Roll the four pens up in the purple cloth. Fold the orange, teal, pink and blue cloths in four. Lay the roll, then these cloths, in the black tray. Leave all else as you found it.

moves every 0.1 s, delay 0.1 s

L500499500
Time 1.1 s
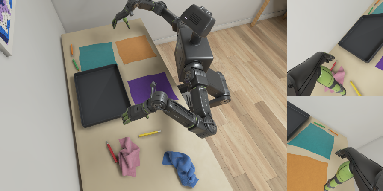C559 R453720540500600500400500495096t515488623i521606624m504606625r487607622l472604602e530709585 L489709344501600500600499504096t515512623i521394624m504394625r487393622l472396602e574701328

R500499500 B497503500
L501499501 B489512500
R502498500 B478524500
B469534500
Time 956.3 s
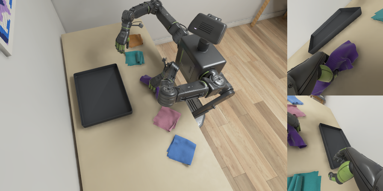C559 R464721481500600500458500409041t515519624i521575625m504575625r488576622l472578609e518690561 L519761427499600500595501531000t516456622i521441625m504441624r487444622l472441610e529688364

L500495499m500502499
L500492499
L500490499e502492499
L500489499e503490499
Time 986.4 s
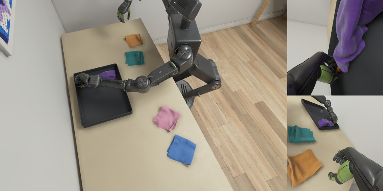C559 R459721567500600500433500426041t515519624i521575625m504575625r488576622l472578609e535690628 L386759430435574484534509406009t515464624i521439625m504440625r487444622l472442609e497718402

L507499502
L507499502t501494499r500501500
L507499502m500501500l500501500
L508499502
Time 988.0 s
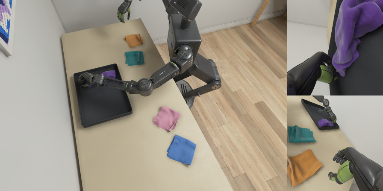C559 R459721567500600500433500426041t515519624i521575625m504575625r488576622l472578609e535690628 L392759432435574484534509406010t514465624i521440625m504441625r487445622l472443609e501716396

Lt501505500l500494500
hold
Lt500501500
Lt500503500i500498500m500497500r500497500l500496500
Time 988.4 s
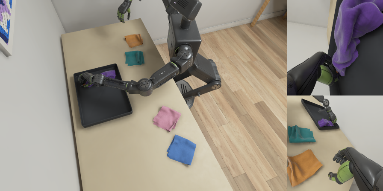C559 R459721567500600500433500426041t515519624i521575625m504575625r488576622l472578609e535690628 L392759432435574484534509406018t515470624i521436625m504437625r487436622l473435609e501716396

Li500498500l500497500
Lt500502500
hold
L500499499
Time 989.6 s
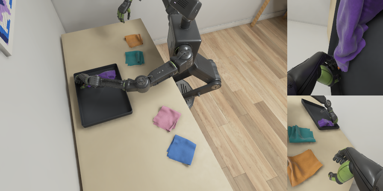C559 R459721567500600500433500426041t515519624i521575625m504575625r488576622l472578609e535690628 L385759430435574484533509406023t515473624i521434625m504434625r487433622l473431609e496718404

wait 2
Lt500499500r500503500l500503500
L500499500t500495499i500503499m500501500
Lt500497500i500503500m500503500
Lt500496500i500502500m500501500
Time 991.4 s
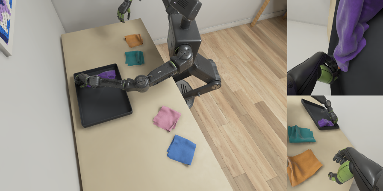C559 R459721567500600500433500426041t515519624i521575625m504575625r488576622l472578609e535690628 L385759430435574484534509406004t515462623i521444624m504441624r487444622l472442609e496718404

hold
Lr500501500l500501500
Lt501499500
hold
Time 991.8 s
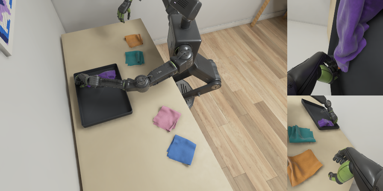C559 R459721567500600500433500426041t515519624i521575625m504575625r488576622l472578609e535690628 L385759430435574484534509406005t515462623i521444625m504441624r487446622l473444609e496718404

Li500501500r500501500
Li500502499m500501500l500501500
hold
hold
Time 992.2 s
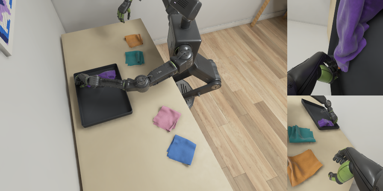C559 R459721567500600500433500426041t515519624i521575625m504575625r488576622l472578609e535690628 L385759430435574484534509406004t515462624i521444625m504442624r487447622l472445609e496718404

L503499500t500498500
L504499501
L506499501t500498499
L507499502t501498499m500501500r500501500
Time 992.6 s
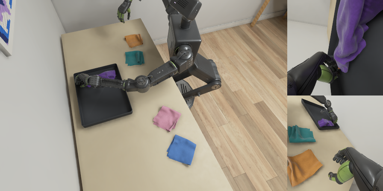C559 R459721567500600500433500426041t515519624i521575625m504575625r488576622l472578609e535690628 L385759430435574484534509406003t515462624i521444625m504442624r487447622l473446609e497718403

L507499502t501498499i499502500
L507499502
L508499502t500499500
L508498502
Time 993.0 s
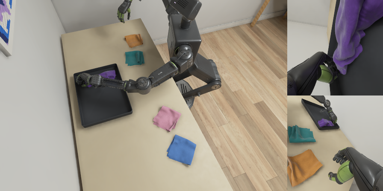C559 R459721567500600500433500426041t515519624i521575625m504575625r488576622l472578609e535690628 L388759431435574484534509406002t515461623i521445625m504443624r487448622l473446609e499718400

L507498502
L507498502l500501500
L507498503
L507498502
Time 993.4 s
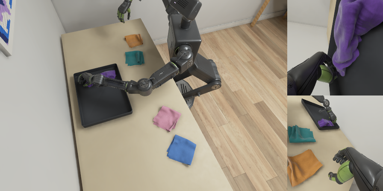C559 R459721567500600500433500426041t515519624i521575625m504575625r488576622l472578609e535690628 L392759432435574484534509406002t515461623i520445625m504443624r487448622l472446609e501717396

L507498502
L507499502
L506499502e503495496
L505499501
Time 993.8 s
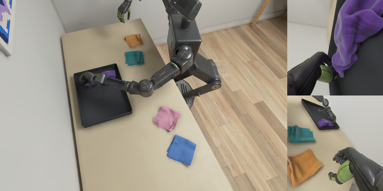C559 R459721567500600500433500426041t515519624i521575625m504575625r488576622l472578609e535690628 L394759433435574484534509406002t515461623i520445625m504443624r487448622l473446609e502716394

hold
hold
hold
hold
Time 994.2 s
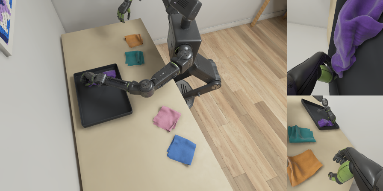C559 R459721567500600500433500426041t515519624i521575625m504575625r488576622l472578609e535690628 L395759433435574484534509406002t515461623i520445625m504443624r487448622l473446609e503715394

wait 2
Lt501500500i501500500r500499500l500498500
Lt500504501i501497500m500497501r500494500l500494500
Lt500506501i500495500m500496501r500492500
Li500495500r500492500l500494500
Ll500495500
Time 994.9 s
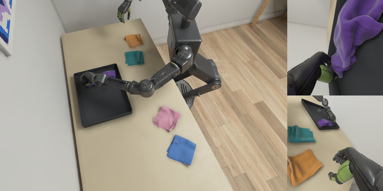C559 R459721567500600500433500426041t515519624i521575625m504575625r488576622l472578609e535690628 L395759433435574484534509406007t515464624i521442625m504441625r487443622l473442609e503715394

Lt500502500m500499500r500497500l500496500
L497498499
L493498497i500499500m500499500l500498500
L491498496
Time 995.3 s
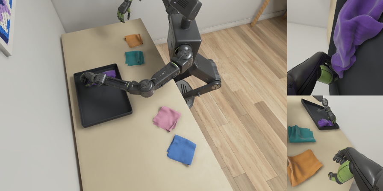C559 R459721567500600500433500426041t515519624i521575625m504575625r488576622l472578609e535690628 L394758433435574484534509406013t515467624i521439625m504439625r487438622l473437609e502716395

L491498495t500501500i500499500m500499500r500499500
L490498495
L491498496t500502500i500498500m500498500r500498500l500498500
L495492497
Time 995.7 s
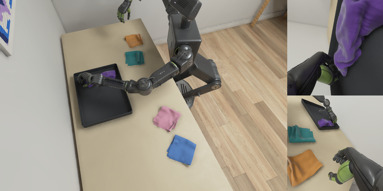C559 R459721567500600500433500426041t515519624i521575625m504575625r488576622l472578609e535690628 L389758431435574484534509406015t515468624i521438625m504438625r487437622l473435609e499717399

L500486497t500503500i500497500m500497500r500498500l500497500
L502482497r500498500
L502482498t500503500i500497500m500497500r500497500l500498500
L501482498
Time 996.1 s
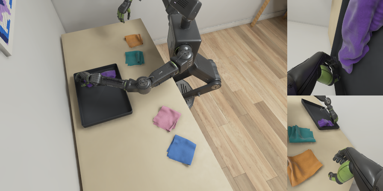C559 R459721567500600500433500426041t515519624i521575625m504575625r488576622l472578609e535690628 L388753430435574484534509406021t515471624i521435625m504435625r487435622l473432609e499714399

L501484498i500499500m500499500
L501489499
hold
hold
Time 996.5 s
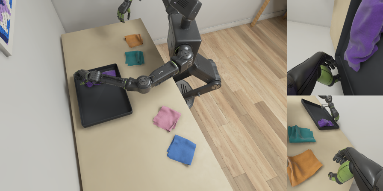C559 R459721567500600500433500426041t515519624i521575625m504575625r488576622l472578609e535690628 L388747430435574484534509406024t514472624i521434625m504434625r487433622l473432609e499712398

hold
L504497499500497499500t501502500i500499500m500498500r500499500l500498500
L506495498501493496500t501505500i500495500m500495500r500495500l500495500
L508493498503488494500e502481495
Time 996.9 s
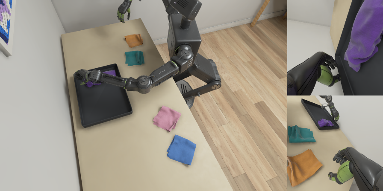C559 R459721567500600500433500426041t515519624i521575625m504575625r488576622l472578609e535690628 L389747430437575482537508407025t515473624i521433625m504433625r487432622l473431609e499711398

L510492498504485493500t500506500i500494500m500495500r500495500l500494500
L512492497504484492500m500496500r500496500
L512493498504484492500t500506500i500495500m500495500r500495500l500494500
L512494498505484492500i500496500m500496500r500496500
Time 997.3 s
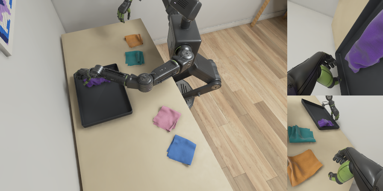C559 R459721567500600500433500426041t515519624i521575625m504575625r488576622l472578609e535690628 L394745428451583473557507418038t515480624i521427625m504426625r487426622l473424609e500703396

L512494498506483493500t500505500i500495500m500495500r500495500l500495500
L512495497506483493500t500504500i500496500m500496500
L512496498506483494500t500505500i500495500m500495500r500495500l500495500
L512497498506483495500
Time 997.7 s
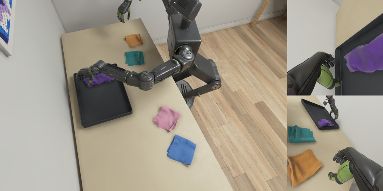C559 R459721567500600500433500426041t515519624i521575625m504575625r488576622l472578609e535690628 L399743427467589469576506436049t515485624i521421625m504421625r487421622l473419609e501698395

L512498498506483495500t500505500i500496500m500496500r500495500l500496500
L513499499507483495500i500497500
L513500499507484496500t500504500i500496500m500496500r500496500l500497500
L513500499508484498500
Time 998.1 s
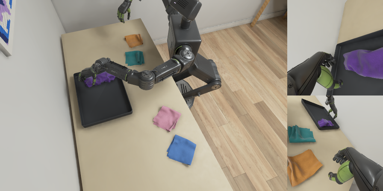C559 R459721567500600500433500426041t515519624i521575625m504575625r488576622l472578609e535690628 L406743426483594472592505460060t515491624i521416625m504416625r487415622l473413609e503695394

L513500499508483498500t500504500i500496500m500496500r500497500l500497499e503495497
L513501499508483498500e503496497
L512502499509484498500t500504500i500497500m500497500r500496500l500497499e504498496
L512504499509484498500m500498500l500499500
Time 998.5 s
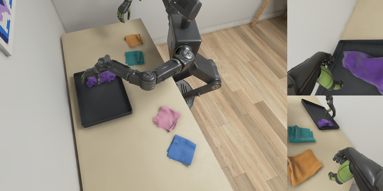C559 R459721567500600500433500426041t515519624i521575625m504575625r488576622l472578609e535690628 L411744426491598481599506485067t515494624i521412625m504412625r487412622l473410609e505693392

L513503498509483499500t500503500i500497500m500497500r500497500l500499500
L513504499509484499500l500498500
L513505499509484499500t500503500i500497500m500497500r500498500l500497499
L513507500508484499500
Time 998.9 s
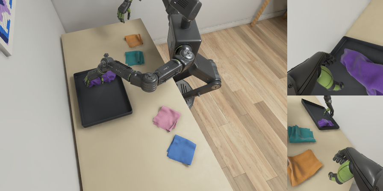C559 R459721567500600500433500426041t515519624i521575625m504575625r488576622l472578609e535690628 L416746426496600491600505507072t515497624i521409625m504409625r487409622l473408608e506694390

L512509499507484499500
L509511500505487499500
L506512501503492499500
L504512502501495499500
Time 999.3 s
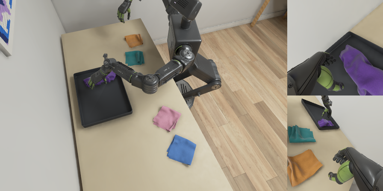C559 R459721567500600500433500426041t515519624i521575625m504575625r488576622l472578609e535690628 L420752426498600500596502529076t515499624i521408625m504408625r487408622l473406608e507697388

L503512501500497499500
L502511501500498500500e498501502
L502511501500498500500
L501509501
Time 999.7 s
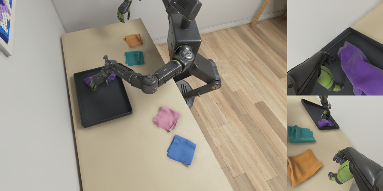C559 R459721567500600500433500426041t515519624i521575625m504575625r488576622l472578609e535690628 L421756427499600500594501533076t515499624i521408625m504408625r487408622l473406608e507698389

L501507500
hold
hold
hold
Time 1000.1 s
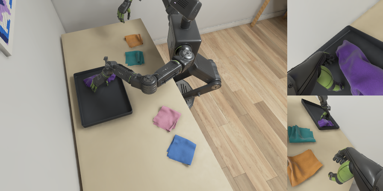C559 R459721567500600500433500426041t515519624i521575625m504575625r488576622l472578609e535690628 L421759427499600500594501534076t515499624i521408625m504408625r487408622l473406608e506699389

L500499501
L499499503
L499499505
L498499506500501501500
L498499507
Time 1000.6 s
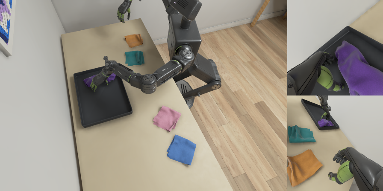C559 R459721567500600500433500426041t515519624i521575625m504575625r488576622l472578609e535690628 L420759429499600500594501533076t515499624i521408625m504408625r487408622l473406608e505699391

L498499507500501500500
L498499506
L498500506500501500500
L498500507
